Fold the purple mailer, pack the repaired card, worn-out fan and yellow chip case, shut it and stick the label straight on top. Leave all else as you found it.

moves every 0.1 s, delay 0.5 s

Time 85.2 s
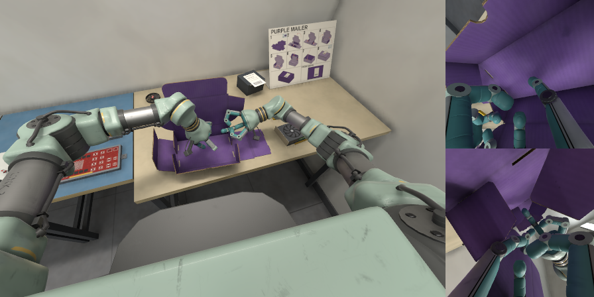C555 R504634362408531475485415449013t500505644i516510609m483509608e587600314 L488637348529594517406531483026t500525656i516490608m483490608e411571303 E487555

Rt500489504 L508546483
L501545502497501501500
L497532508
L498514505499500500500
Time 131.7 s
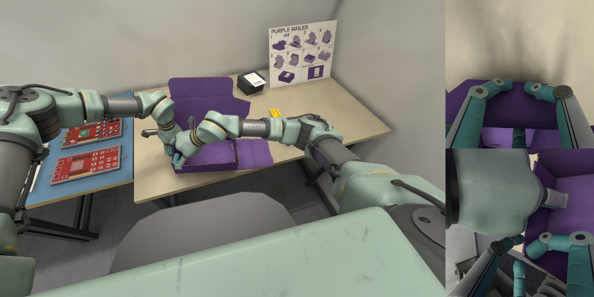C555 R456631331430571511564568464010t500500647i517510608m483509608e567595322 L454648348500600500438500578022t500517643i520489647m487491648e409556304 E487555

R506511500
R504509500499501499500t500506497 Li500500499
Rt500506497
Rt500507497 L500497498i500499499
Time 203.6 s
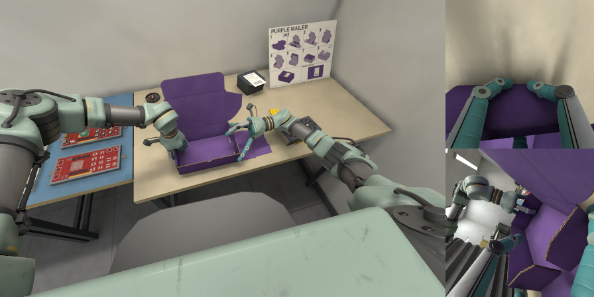C555 R509632356403509476509600502130t500500647i595553630m403554629e590605307 L453652348496599511427489568020t500523646i521490649m492497642e408557303 E487555

Rm508499506
hold
R497499497500499501500
hold
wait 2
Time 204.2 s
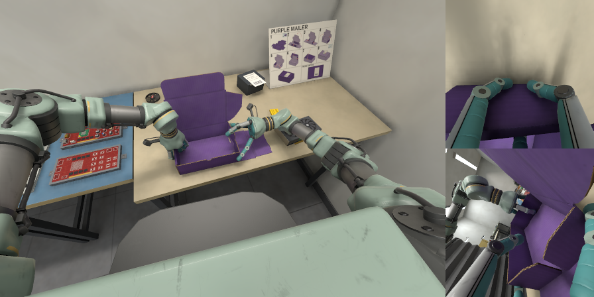C555 R509633356403509476509600502126t500500647i593551632m406551632e590605307 L453652348496599511427489568020t500523646i521490649m492497642e408557303 E487555

R498500496
R499501496
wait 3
Ri493500505
Ri486496510m513496508
hold
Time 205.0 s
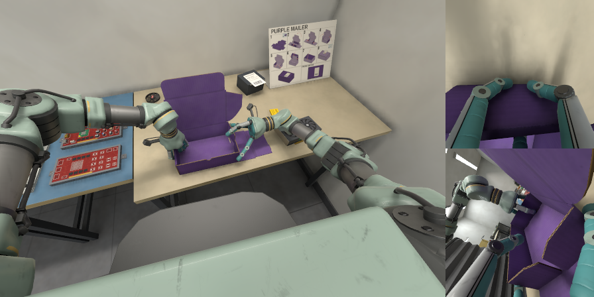C555 R509633356403509476509600502125t500500647i593550633m407551633e590605307 L453652348496599511427489568020t500523646i521490649m492497642e408557303 E487555

Rm511497507
Rm509499506
hold
hold
hold
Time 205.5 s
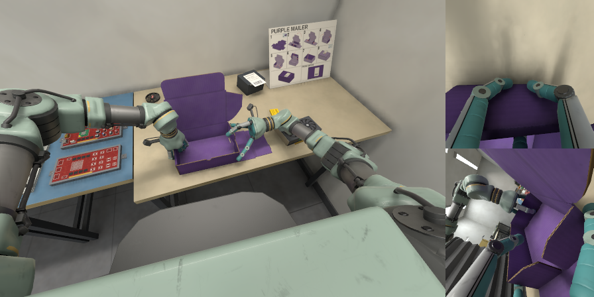C555 R510633356403509476509600502125t500500647i593550632m408550634e590605307 L453652348496599511427489568020t500523646i521490649m492497642e408557303 E487555

hold
Rm513497508
Ri486496509m514496508
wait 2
Rm511498507
hold
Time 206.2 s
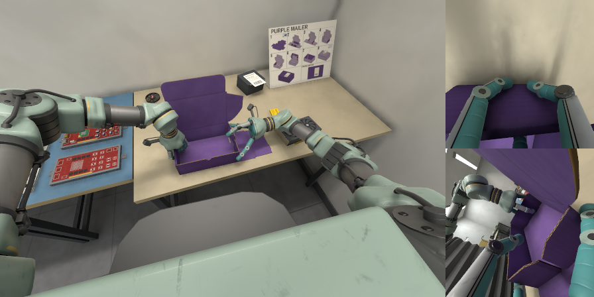C555 R510633356403509476509600503122t500500647i591549635m409549635e590605307 L453652348496599511427489568020t500523646i521490649m492497642e408557303 E487555

hold
hold
R496499497
hold
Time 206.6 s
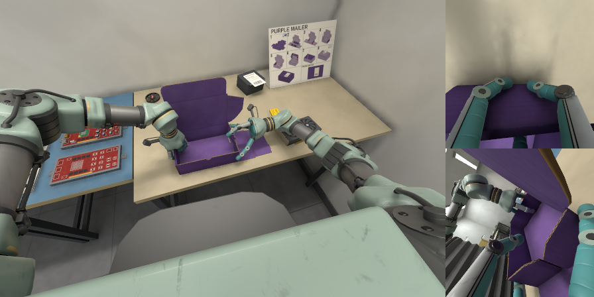C555 R510633356403509476509600503119t500500647i590548636m412547636e590605307 L453652348495599511427489568020t500523646i521490649m492497641e408557303 E487555

hold
L501502499499500499500
L501503500497500498500
L501505500495500498500
L501506500495500498500
L501506500496500498500t500500502
Lt500500503
L501505499499501499500
Lt500498501m507504496
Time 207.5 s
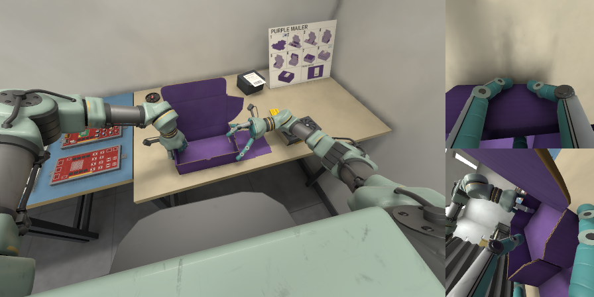C555 R510633356403510476509600503119t500500647i590548636m411548637e590605307 L453652348496599510427490568020t500523646i521490649m492497641e408558304 E487555

Lt500497499
Lt500496497
Ri509506491m490506491
Ri513508486m486509486
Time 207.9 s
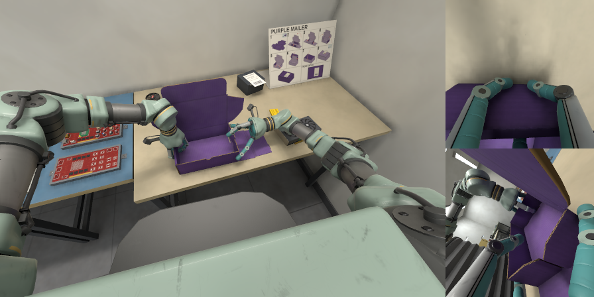C555 R510633356403510476509600503119t500500647i590548636m411548637e590605308 L453652349497600505427494568021t500524647i522490649m493497641e409559304 E487555

Rm487508486
Ri508505491m493504492
Ri503503497m499502498
Ri500502499m501502499
Ri496501503m502501501
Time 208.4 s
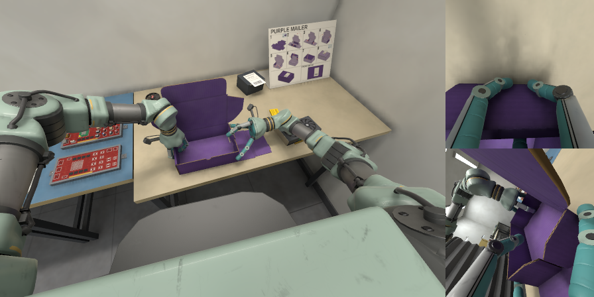C555 R510633356403509476509600503120t500500647i590548635m410548636e590605308 L453652349497600505427495568021t500524647i522490649m493497640e409559304 E487555

Ri498501501m503500502
Ri502503497
Ri502504496
hold
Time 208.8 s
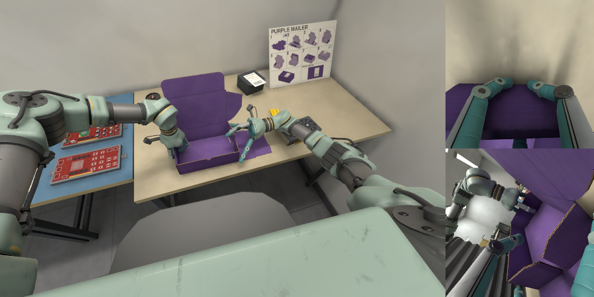C555 R509634356404509475508600502139t500500647i602556623m399555624e590605308 L454652349498600505427495568021t500524647i522490649m493497640e410559304 E487555

Ri501501498
Rm499501499
Ri503500497
R502497500500500499500
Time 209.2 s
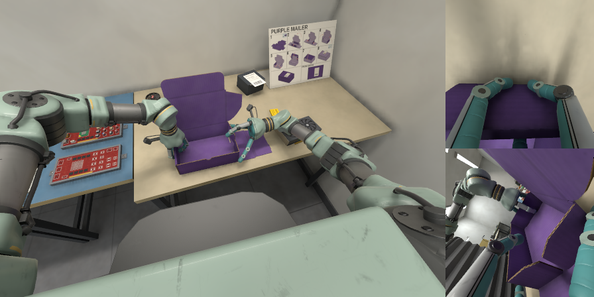C555 R509633356403508475508600502134t500500647i598556627m403556627e590605308 L453652349498600505427495568021t500524647i522490649m493497640e410559304 E487555

R519492503501500495500i504500496
R536484508503500488500
R544475509506501478500i503502497
R538469506508501471500
R523474502507501476500i501502497
R511484500i498500501
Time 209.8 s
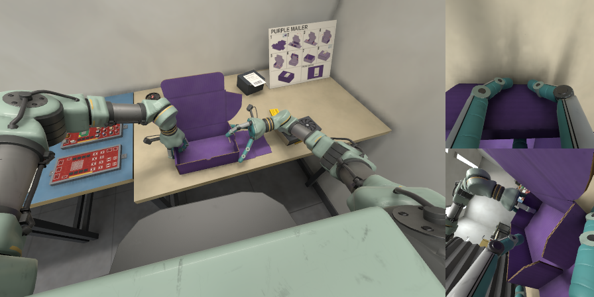C555 R509634356403509475508600502135t500500647i598556627m402556626e590605308 L453652349498600505427495568021t500524647i522490649m493497640e410559304 E487555

hold
hold
hold
hold
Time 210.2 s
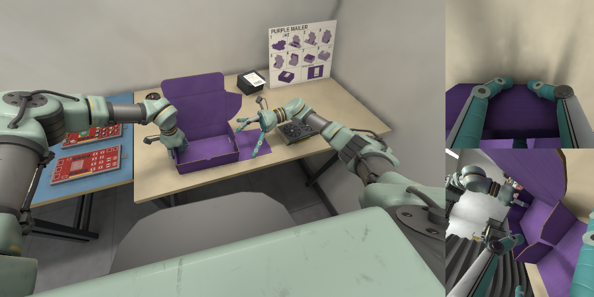C555 R521628358407529477528596507136t500500647i600557625m402556626e601595308 L453652349498600505427495568021t500524647i522490649m493497640e409559304 E487555

Ri466480515m535480516
Ri433461503m568461504
Ri428458479m573458480
Ri452472468m549472468
